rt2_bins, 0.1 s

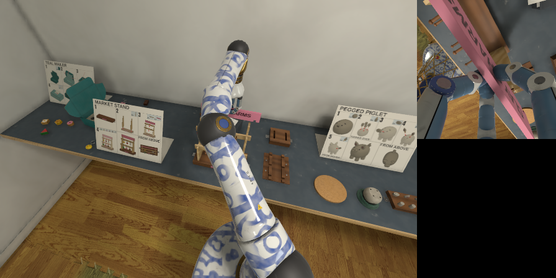R 642 79 1102, 0 1 -100, 29 -96 -1, 2, tips 0 -5 146, 14 8 146, -5 3 146. Base. Head 2 48. Camera 19 154 1605, 67 2 -74, 4 -100 0

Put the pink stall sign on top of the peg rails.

0 130 132 124 128 128 128 180 128 128 128 128 128 128 128 128 128 128 128 128 128 128
